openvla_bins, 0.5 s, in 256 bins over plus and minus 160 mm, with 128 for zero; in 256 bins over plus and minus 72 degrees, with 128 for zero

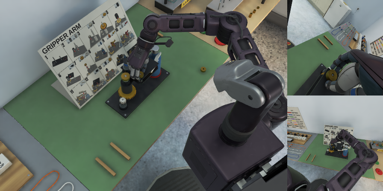R -13 -84 1049, 0 53 85, -57 69 -44, 27, tips 13 19 104, 20 59 105, 5 59 105, -8 34 55, -18 33 50. Base. Camera 1022, 0 -53 -85

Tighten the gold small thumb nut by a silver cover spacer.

128 128 128 128 137 143 20 128 130 128 128 121 128 128 124 128 128 128 128 128 128 128 128 128 128
